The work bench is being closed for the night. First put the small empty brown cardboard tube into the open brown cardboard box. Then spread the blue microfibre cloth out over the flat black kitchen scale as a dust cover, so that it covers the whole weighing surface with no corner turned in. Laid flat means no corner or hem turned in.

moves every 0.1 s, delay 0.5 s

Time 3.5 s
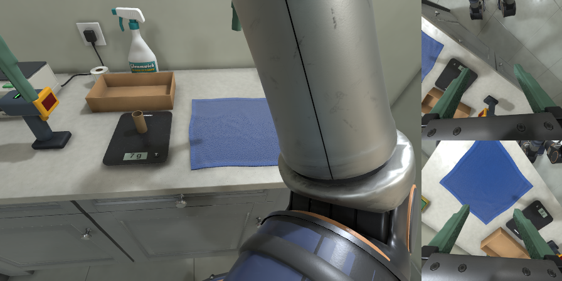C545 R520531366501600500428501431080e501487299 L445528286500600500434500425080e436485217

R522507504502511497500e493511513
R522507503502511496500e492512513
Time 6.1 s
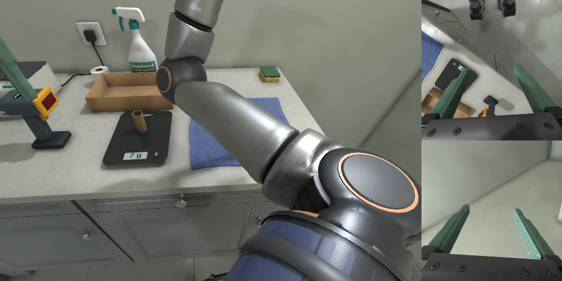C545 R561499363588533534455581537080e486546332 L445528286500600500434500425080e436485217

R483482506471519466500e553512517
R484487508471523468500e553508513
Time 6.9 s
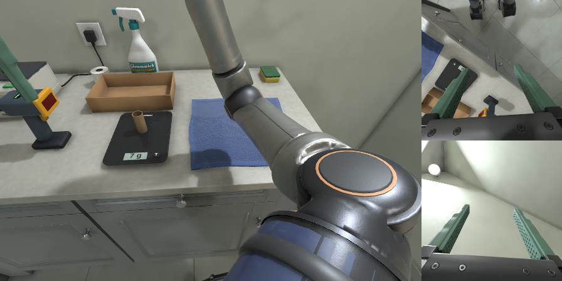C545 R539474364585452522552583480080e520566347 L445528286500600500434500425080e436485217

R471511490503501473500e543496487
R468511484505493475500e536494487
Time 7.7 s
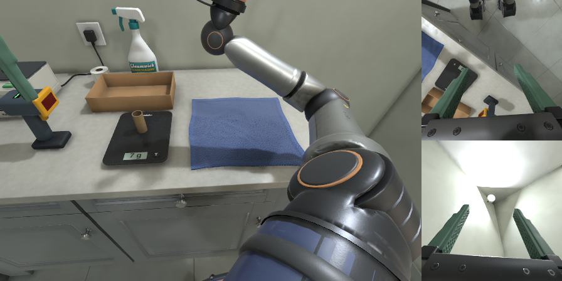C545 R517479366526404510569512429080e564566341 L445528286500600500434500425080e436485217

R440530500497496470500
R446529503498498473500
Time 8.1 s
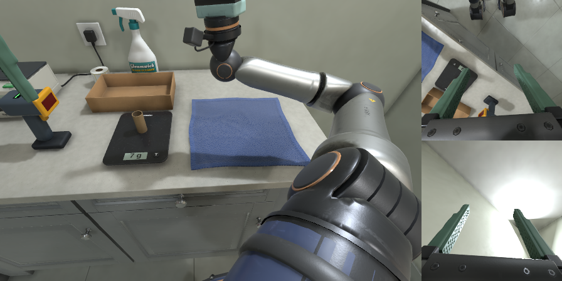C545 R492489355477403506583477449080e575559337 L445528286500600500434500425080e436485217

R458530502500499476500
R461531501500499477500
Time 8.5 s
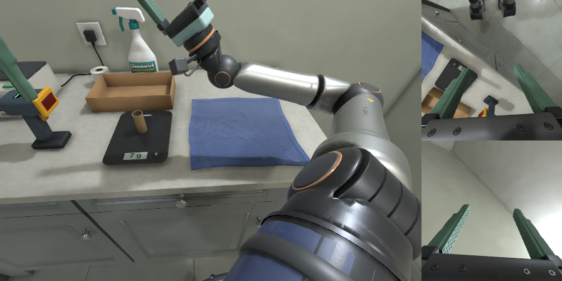C545 R465502353436423506568440458080e573561338 L445528286500600500434500425080e436485217

R471533494501498477500
R475534494502498477500
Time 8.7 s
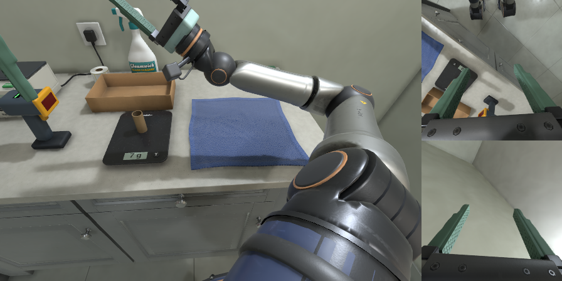C545 R455509353423437506556428459080e571563339 L445528286500600500434500425080e436485217

R478534493503498477500
R483533493503498477500
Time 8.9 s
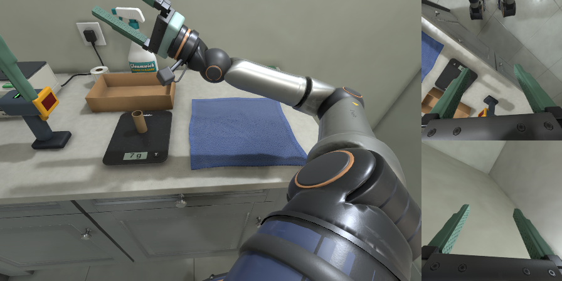C545 R447516354413451506543419460080e567565340 L445528286500600500434500425080e436485217

R487532493503499478500
R490531493504499478500
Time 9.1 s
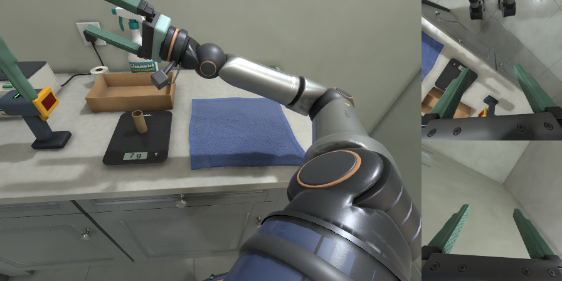C545 R440523353406467504529413460080e563566342 L445528286500600500434500425080e436485217

R494530494505499478500
R497528494505499479500
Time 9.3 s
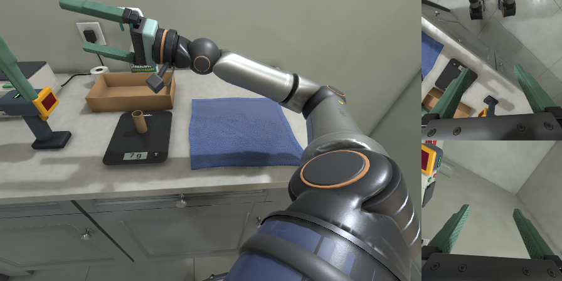C545 R434530351401483502514410459080e560565344 L445528286500600500434500425080e436485217

R501525495505499480500
R504523497505500480500
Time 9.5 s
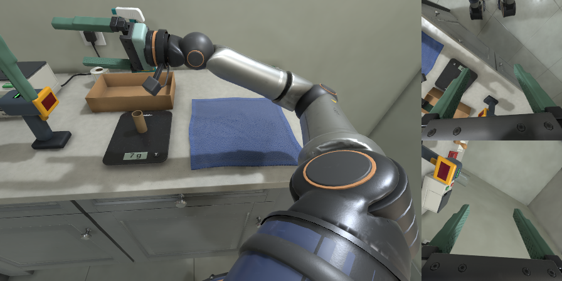C545 R430537350400500501500410457080e556565345 L445528286500600500434500425080e436485217

R506520499506500481500
R508518499506500482500
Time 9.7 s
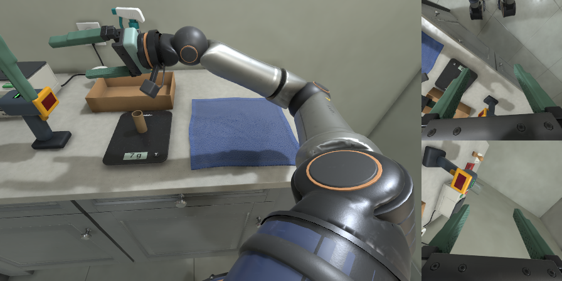C545 R428544348401516500486412454080e552564346 L445528286500600500434500425080e436485217

R511516500506501482500
R512513501506501483500
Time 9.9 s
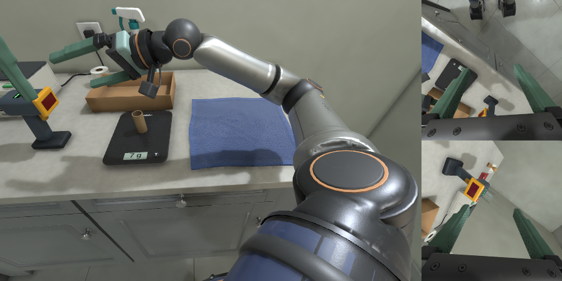C545 R427550347405531501473417451080e548563347 L445528286500600500434500425080e436485217

R513510502506501484500
R514508503506502484500
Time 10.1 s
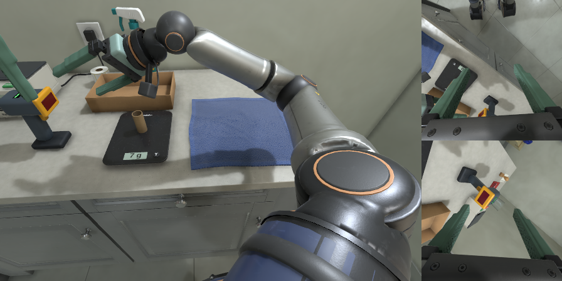C545 R428555346411545502461425447080e545561348 L445528286500600500434500425080e436485217

R515506504506502485500
R515504504506502486500
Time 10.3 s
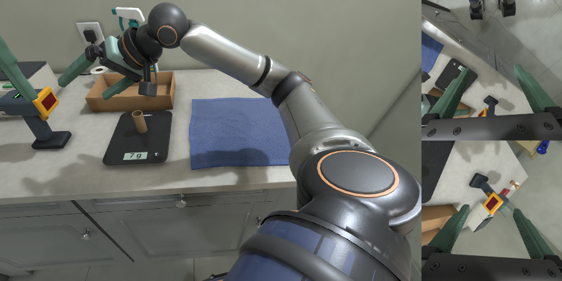C545 R430559346418557504451433444080e542559349 L445528286500600500434500425080e436485217

R515503504506502487500
R515501504505502488500
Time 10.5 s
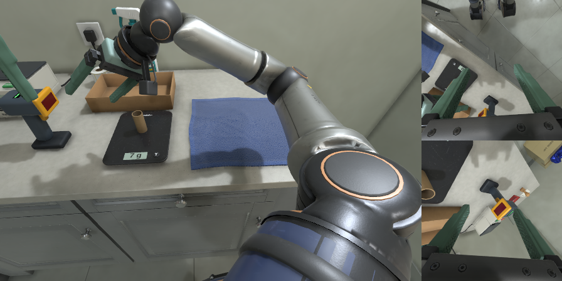C545 R433562347426566508443443442080e539557350 L445528286500600500434500425080e436485217

R515499504505502489500
R514499503505502490500
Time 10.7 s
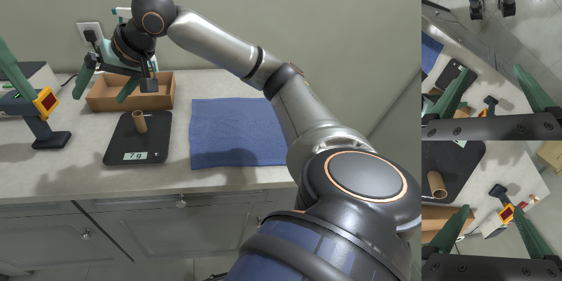C545 R436564347434574512436452440080e537555350 L445528286500600500434500425080e436485217

R513498503505502490500
R512497503504502491500
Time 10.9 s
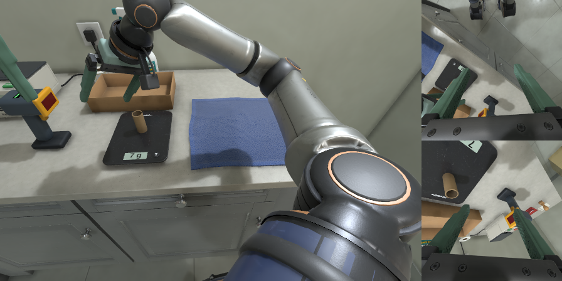C545 R439565348442580516430462439080e534552350 L445528286500600500434500425080e436485217

R512497503503502492500
R511497503503502493500
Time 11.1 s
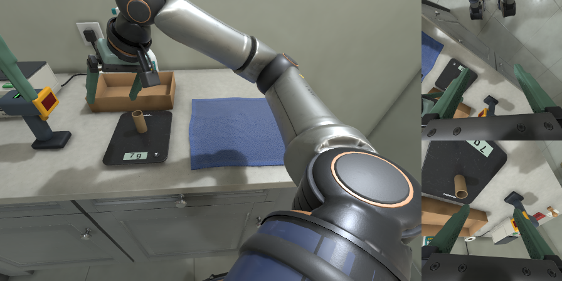C545 R442565349450584520426471439080e533550350 L445528286500600500434500425080e436485217

R509497502503502494500
R507497502503502495500
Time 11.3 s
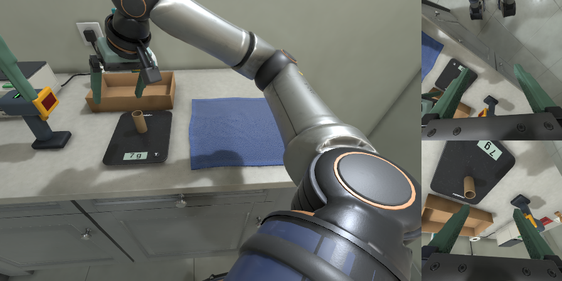C545 R445565350457587524424479439080e531548350 L445528286500600500434500425080e436485217

R506498502502501496500
R505498501502501497500
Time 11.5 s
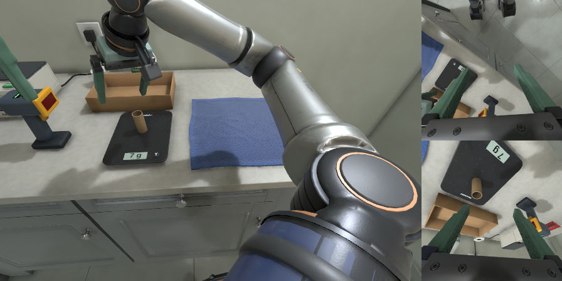C545 R448564351463589528422486439080e530547350 L445528286500600500434500425080e436485217

R504498501
hold
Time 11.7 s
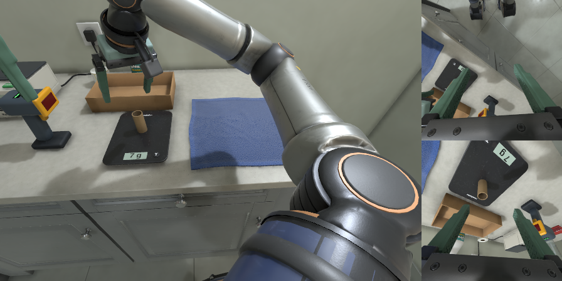C545 R451563351468590530420492440080e529545350 L445528286500600500434500425080e436485217

hold
hold
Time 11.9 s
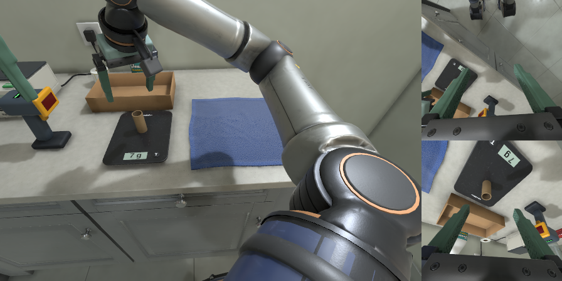C545 R452563352472590533419496441080e528544350 L445528286500600500434500425080e436485217

R499507502500500500464e505496500
R496515506e507496500
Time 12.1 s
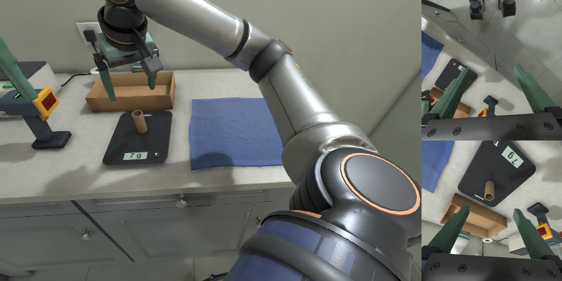C545 R454562352475591534419499442080e527544350 L445528286500600500434500425080e436485217

R494524510e507505501
R492532513e503513501
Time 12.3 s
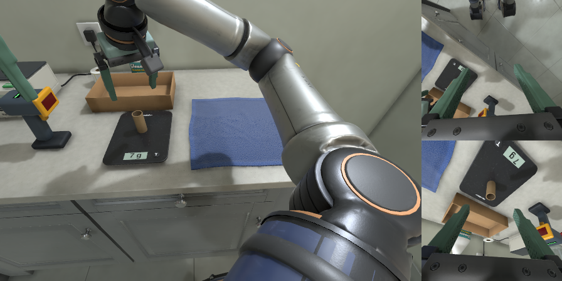C545 R454562352475591534418500442080e528543350 L445528286500600500434500425080e436485217

R491536514e503515501
R490536514
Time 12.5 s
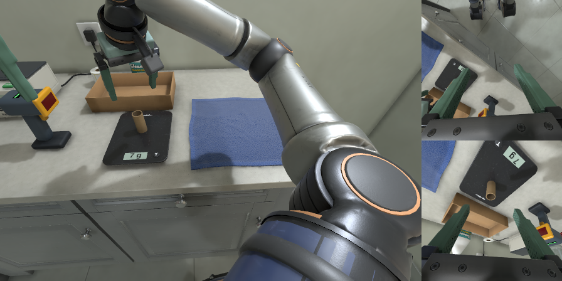C545 R454562352475591534418500442080e528543350 L445528286500600500434500425080e436485217

R491533513
R492531512
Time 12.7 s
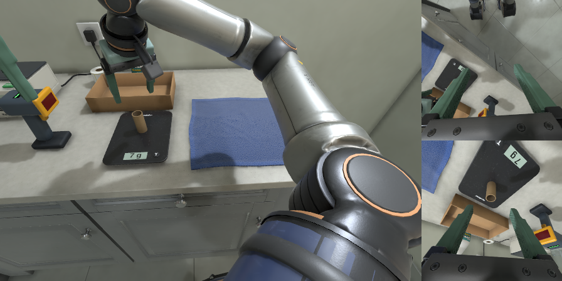C545 R453566354475591535418500442062e529542350 L445528286500600500434500425080e436485217

R492530512
R493527510
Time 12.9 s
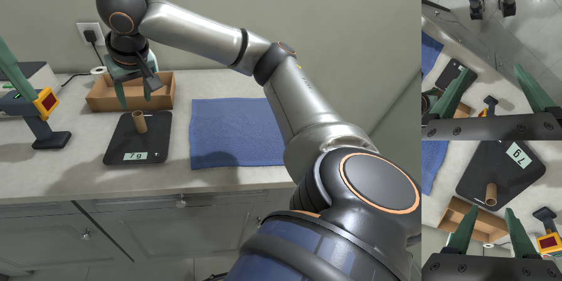C545 R451574357475591534418500442045e530545350 L445528286500600500434500425080e436485217

R495521508
R496516506
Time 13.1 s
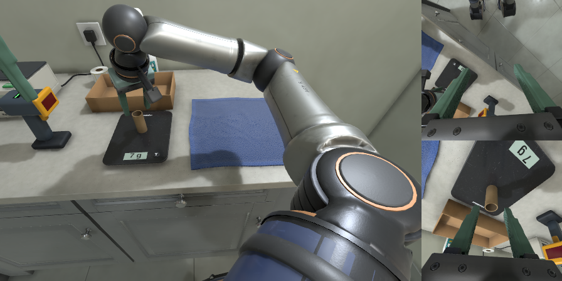C545 R449582360475591534418500442044e530549350 L445528286500600500434500425080e436485217

R497509503
hold
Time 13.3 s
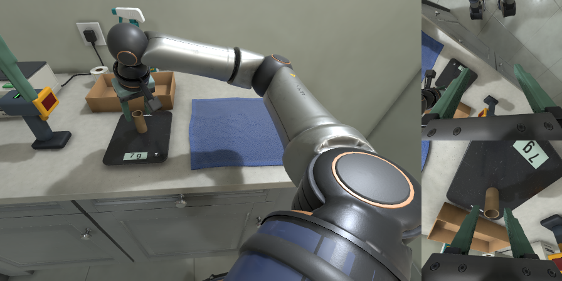C545 R447588362475591534418500442044e530551350 L445528286500600500434500425080e436485217

hold
hold
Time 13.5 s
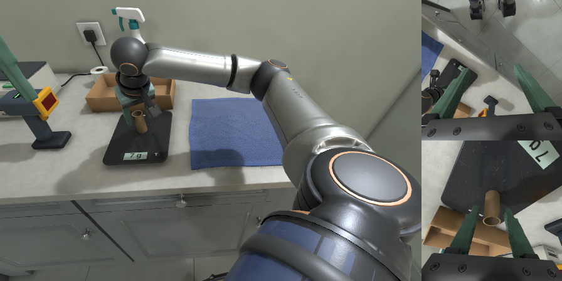C545 R446594364475591534418500442044e530554350 L445528286500600500434500425080e436485217

R500499500500500500497
hold
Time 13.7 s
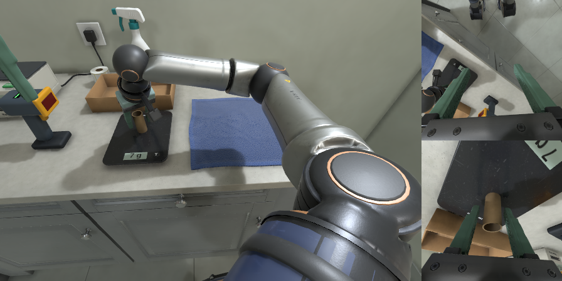C545 R445597366475591534418500442044e530556350 L445528286500600500434500425080e436485217

R500500500500500500497
hold
R500500500500500500497
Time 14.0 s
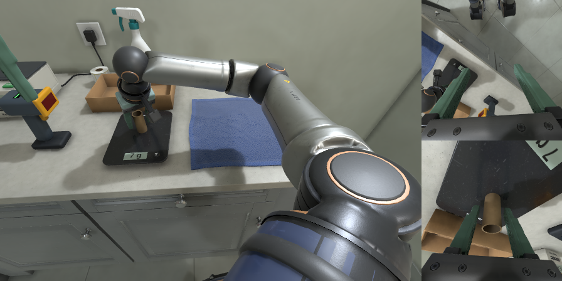C545 R445597366475591534419500442044e529556350 L445528286500600500434500425080e436485217

hold
R500500500500500500497
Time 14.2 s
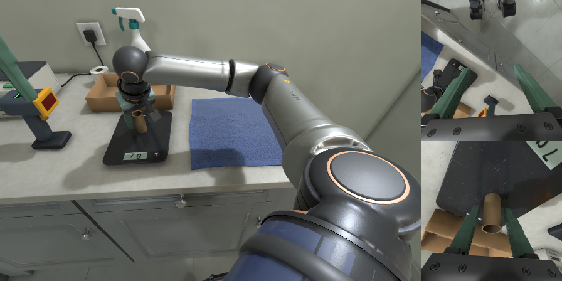C545 R445597366475591534419500442041e529556350 L445528286500600500434500425080e436485217

hold
R500500500500500500497
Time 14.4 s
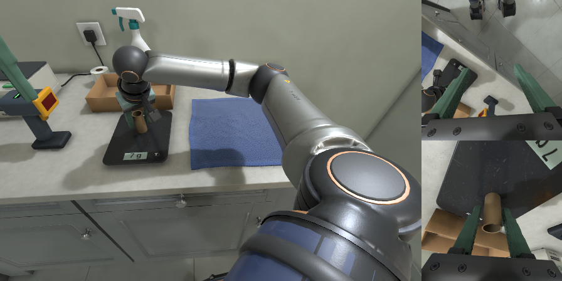C545 R445597366475591534419500442038e529556350 L445528286500600500434500425080e436485217

hold
R500500500500500500497
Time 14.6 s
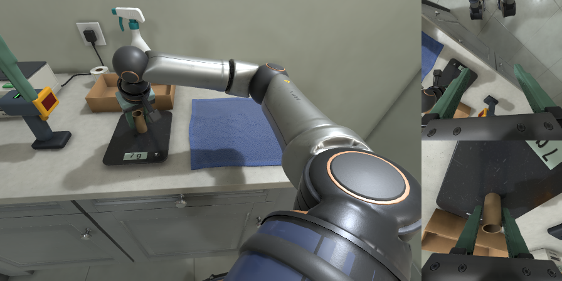C545 R445597366475591534419500442035e529556350 L445528286500600500434500425080e436485217

hold
hold
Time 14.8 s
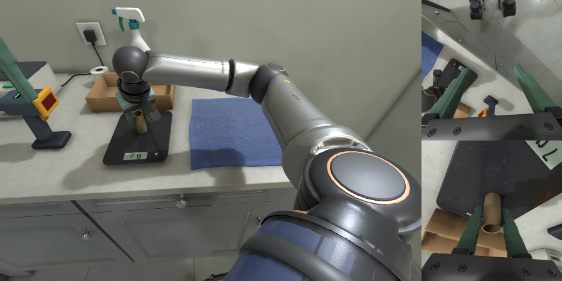C545 R445597366475591534419500442032e529556350 L445528286500600500434500425080e436485217

hold
R500496500
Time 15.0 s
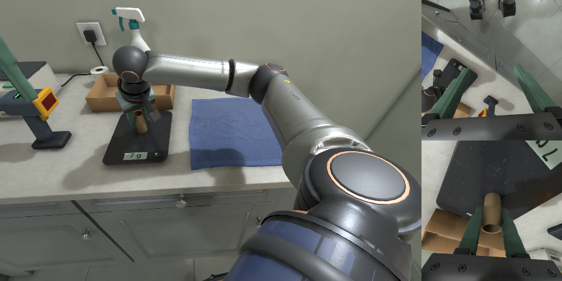C545 R445597366475591534419500442029e529556350 L445528286500600500434500425080e436485217

R500489500
R500478502
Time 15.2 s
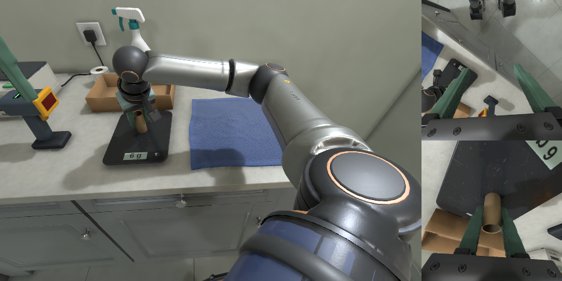C545 R445597366475591534419500442028e529556350 L445528286500600500434500425080e436485217

R500467505
R500465516500501499500
